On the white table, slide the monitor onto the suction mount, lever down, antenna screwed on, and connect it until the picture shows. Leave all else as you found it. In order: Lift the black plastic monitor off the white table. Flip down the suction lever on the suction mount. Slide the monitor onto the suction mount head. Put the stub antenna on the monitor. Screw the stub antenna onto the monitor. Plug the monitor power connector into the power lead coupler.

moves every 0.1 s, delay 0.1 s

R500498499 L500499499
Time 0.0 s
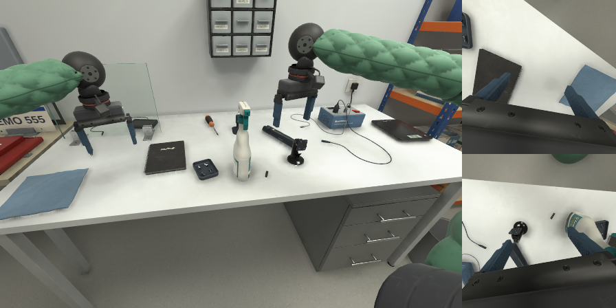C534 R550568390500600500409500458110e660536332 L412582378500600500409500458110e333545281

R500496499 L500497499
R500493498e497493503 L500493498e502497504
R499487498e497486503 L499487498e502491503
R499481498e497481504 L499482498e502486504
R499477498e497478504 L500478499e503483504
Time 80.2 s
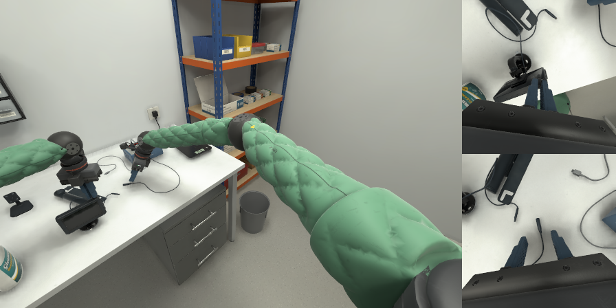C534 R383660434449585487475500597048e516571381 L375637380501600499600499505007e325570264

hold
L501498499500501501500
hold
hold
L501498499500500500510
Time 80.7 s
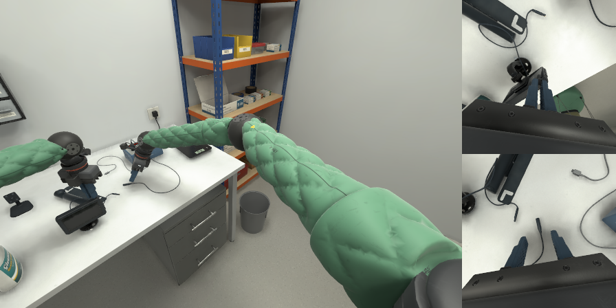C534 R383661434449585487475500597048e517571381 L375637380500600499600500495007e325570264

hold
hold
hold
L502499500500498500500
L502499500500488500500
L501498499500476500500e504502508
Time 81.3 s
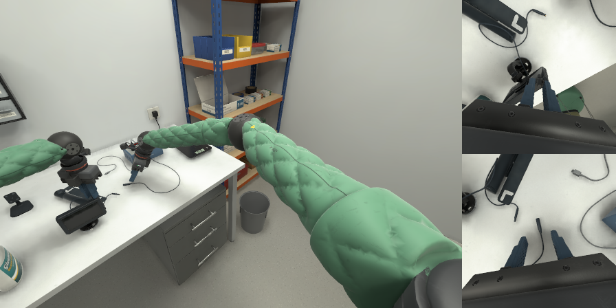C534 R383660434449585487475500597048e517571381 L375637380501600499600499498017e325571264

L501498499500462501500
L501498499500450501500
L502498499500445500500e504508506
L501498500500444500500
L501498500500444501500
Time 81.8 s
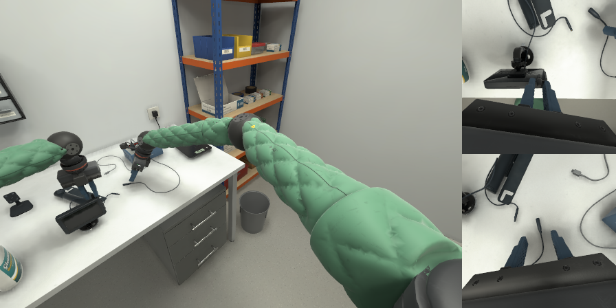C534 R383660434449585487475500597048e517571381 L375637380501600500572500570017e325571263

L502499500500443501500e504507506
L502498500500443500500
L501498500500443500500
L501499499499444500500e504507506
L501498499499444500500
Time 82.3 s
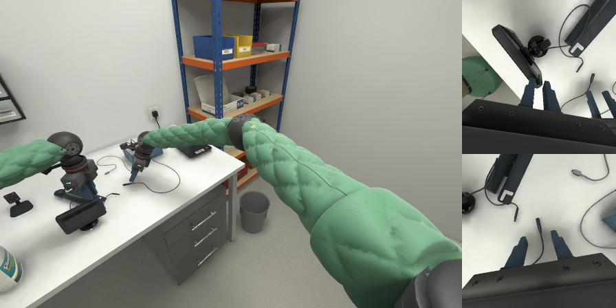C534 R383660434449585487475500597048e517571381 L375637380500600500479500598017e325573263

L501498499500443501500
L502499499500443501500e504509505
L502499499500443500500
L501497500500444500500e504506506
L501498500500445500500
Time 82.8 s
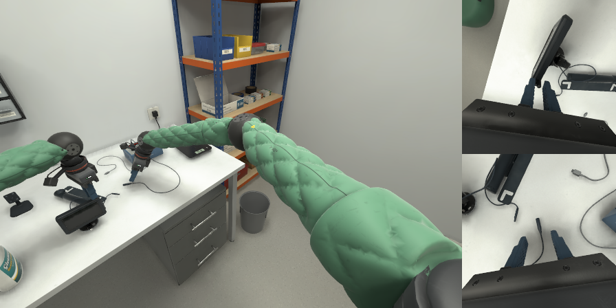C534 R383660434449585487475500597048e517571381 L375637380500600500406500533017e325576263

L501498500500444500500
L501499499499444500500e505509507
L501499499499444500500
L502497500500443501500e505506508
L502498499500443501500
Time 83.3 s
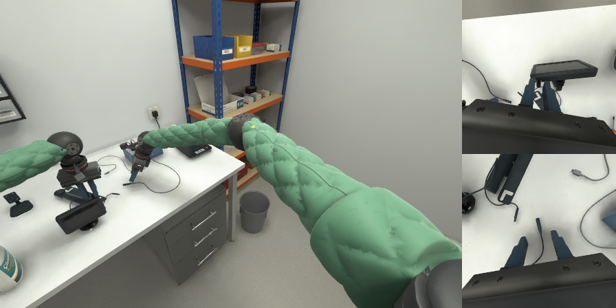C534 R383660434449585487475500597048e517571381 L375637380500600499422500437017e326578263

L501498499500444501500
L501499499500446500500e505508507
L501498500500455500500
L501498499500468500500
L502499499500482500500
